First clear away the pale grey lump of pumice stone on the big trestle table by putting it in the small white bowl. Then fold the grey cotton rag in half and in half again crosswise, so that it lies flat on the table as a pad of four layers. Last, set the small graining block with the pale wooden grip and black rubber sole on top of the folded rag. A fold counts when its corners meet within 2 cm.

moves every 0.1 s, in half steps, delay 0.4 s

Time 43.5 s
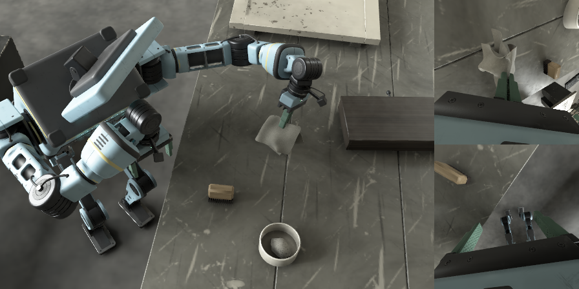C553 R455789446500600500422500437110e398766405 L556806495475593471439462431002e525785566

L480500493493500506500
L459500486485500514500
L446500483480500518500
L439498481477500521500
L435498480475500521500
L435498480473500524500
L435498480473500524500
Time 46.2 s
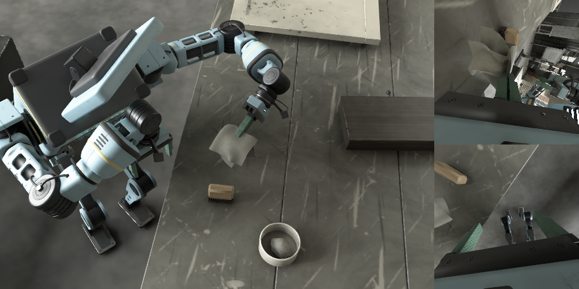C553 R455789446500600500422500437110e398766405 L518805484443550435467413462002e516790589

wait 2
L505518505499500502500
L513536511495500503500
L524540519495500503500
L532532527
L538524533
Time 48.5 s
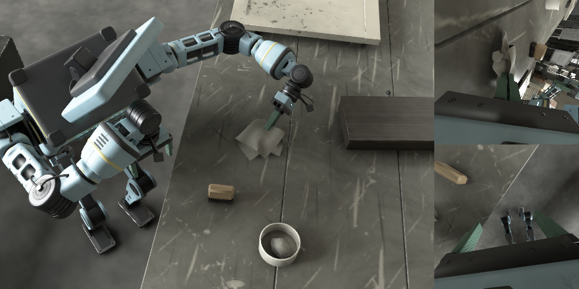C553 R455789446500600500422501437110e398766405 L545825507446557438462418457002e515791590

L494484491507500494500
L489468480515500486500
L484454471522500482500
L481450466524500481500
L476454465529500476500
L473462468532502473500
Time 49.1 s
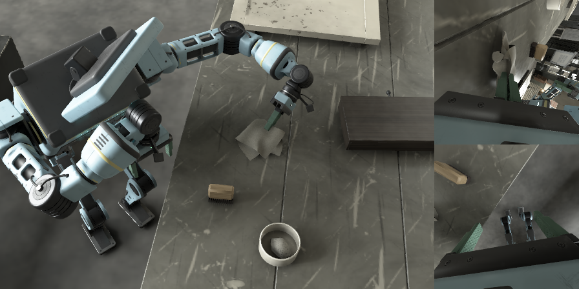C553 R455789446500600500422500437110e398766405 L545824506447559439461419456002e515791590

L467470470537502469500
L465474470539500467500
L465478470540500464500
L463480471540500464500e524482419
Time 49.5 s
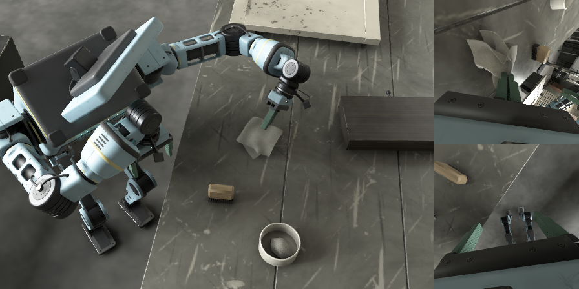C553 R455789446500600500422500437110e398766405 L541814499457576451450435443002e518791585

L466484472541500466500e519470423
L468488473539500467500e513456424
L471494477537502467500e507442432
Re500498500 L473498478535502470500e497426443
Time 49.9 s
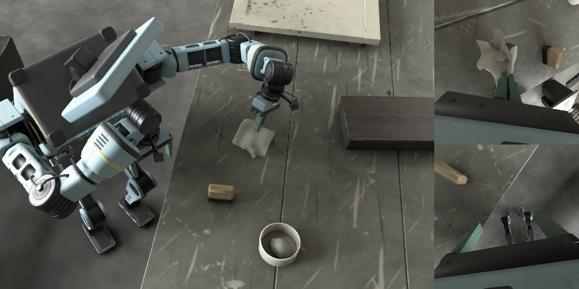C553 R455789446500600500422500437110e398766405 L534808493479595476437467429002e523790572

L473498478535500470500e490414440
L471498477537500467500e481406429
L473496478535500468500e474414426
L478496481530500473500e472430433
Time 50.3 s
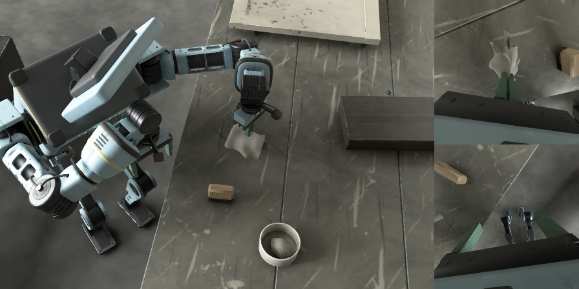C553 R455788446500600500422500437110e398766406 L527805487504600504434505425002e526781556

L487498489519500485500e477454454
L495498495509500494500
hold
hold
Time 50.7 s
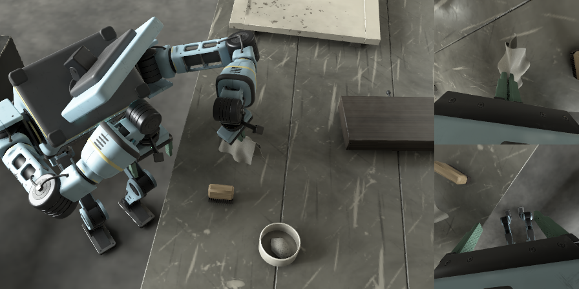C553 R455789446500600500422500437110e398766405 L521804482527592529439540431002e522762542

hold
hold
hold
hold
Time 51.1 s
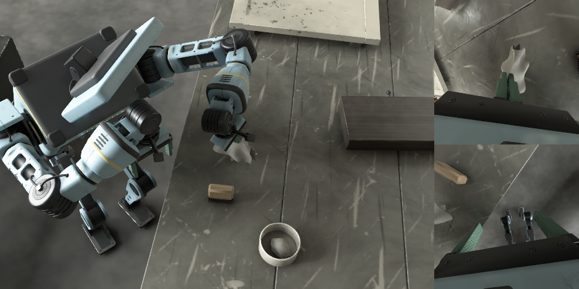C553 R455788446500600500422500437110e398766405 L520804481533587538442550435002e520756535

hold
hold
hold
hold
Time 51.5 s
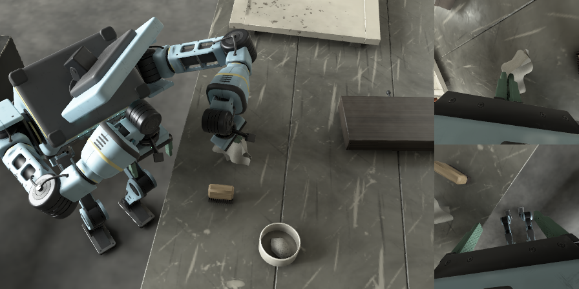C553 R455789446500600500422500437110e398766405 L520804481533587537442550435002e520756536

hold
hold
hold
hold
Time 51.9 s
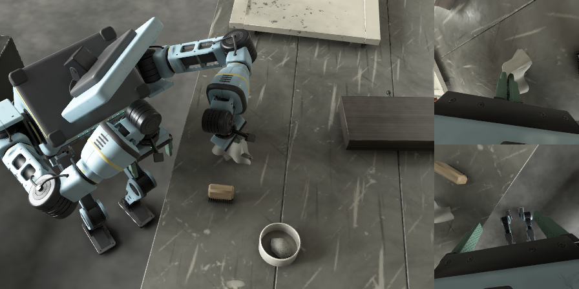C553 R455789446500600500422500437110e398766405 L520804481533587537442550435002e520756536

hold
hold
hold
hold
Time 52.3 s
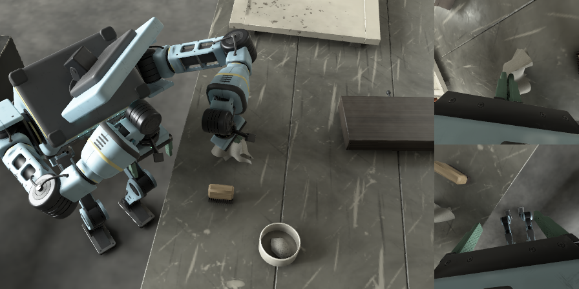C553 R455789446500600500422500437110e398766405 L520804481533587537442550435002e520756536

hold
hold
hold
hold
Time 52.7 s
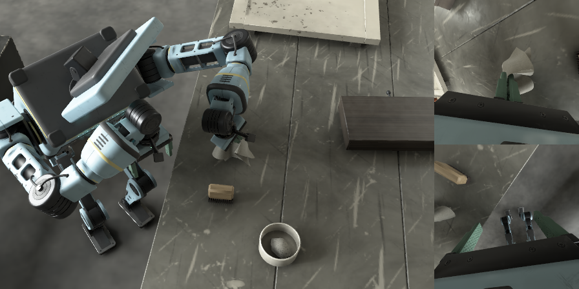C553 R455789446500600500422500437110e398766405 L520804481533587537442550435002e520756536

hold
hold
hold
L521500501493500504500
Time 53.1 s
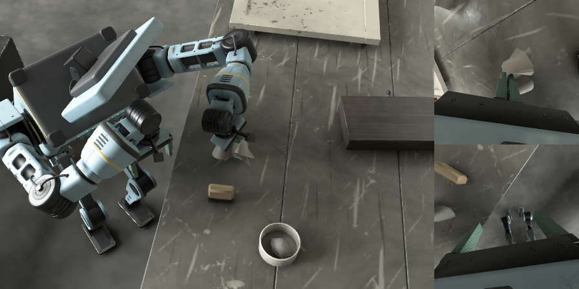C553 R455789446500600500422500437110e398766405 L520804481533587537442550435002e520756536

L544500501486500510500
L562500500483500515500
L568498498482500517500
L572496497480500518500
L572496497477500516500
L572498497477500516500
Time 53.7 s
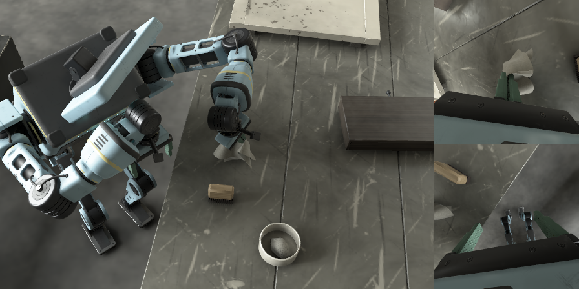C553 R455789446500600500422501437110e398766405 L524804481530589533441545433002e521758539

L572498497480500518500e504512514
L572496497480500518500e502506506
L570496498479500516500
L560502500479500514500
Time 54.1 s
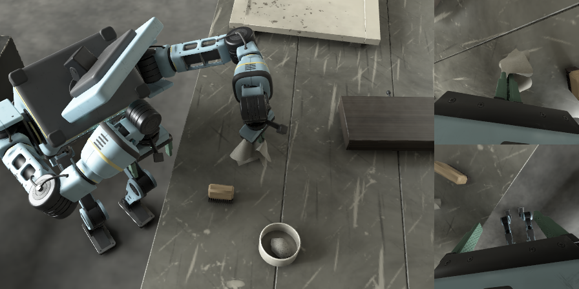C553 R455789446500600500422501437110e398766405 L537804480519596522436529428002e523762546

L547510504483500513500
L518520514489500507500
L487526522497500503500
L470526527
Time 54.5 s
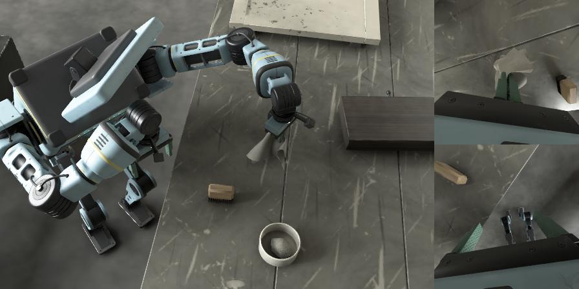C553 R455789446500600500422501437110e398766405 L553803480506600507434509425002e523764547

L466524528
L467522530
L467520530
L470518529
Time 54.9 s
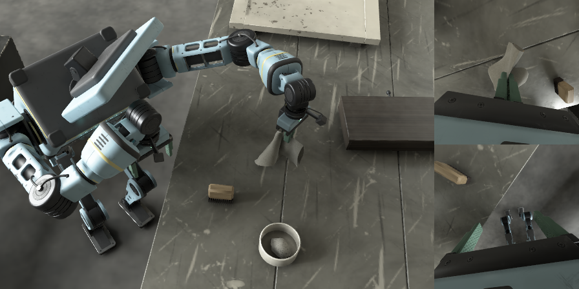C553 R455789446500600500422501437110e398766405 L559807483498600497434496425002e524768551

L473516524e495506535
L483510515
hold
L500502500
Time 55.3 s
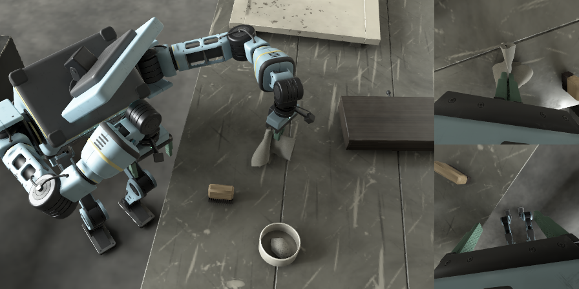C553 R455789446500600500422501437110e398766405 L552811489498600497434496425002e524772561

hold
hold
hold
hold
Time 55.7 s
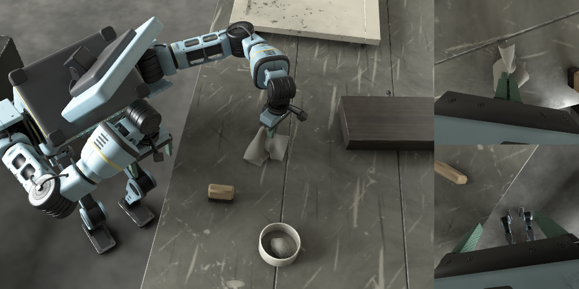C553 R455788446500600500422501437110e398766405 L548814492498600497434496425002e523773565

hold
hold
R508496500508500490490e485496490 L498478499495502503500
R517494502517500479500e469496477 L493452498490502509500
